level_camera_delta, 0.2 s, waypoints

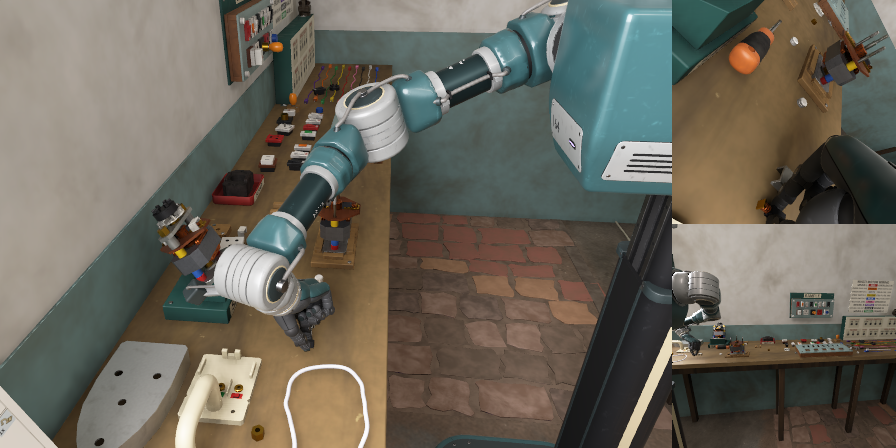R -46 559 592, 25 97 -5, 18 0 98, 0, tips 15 37 124, 17 55 126, 6 43 71, -10 40 62, -21 40 56. Base. Camera 1375, 0 51 86, 100 0 0

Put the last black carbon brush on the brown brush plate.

R500473512500500500500t501507498i501489497m500500495r500501495l500500497 B500501500
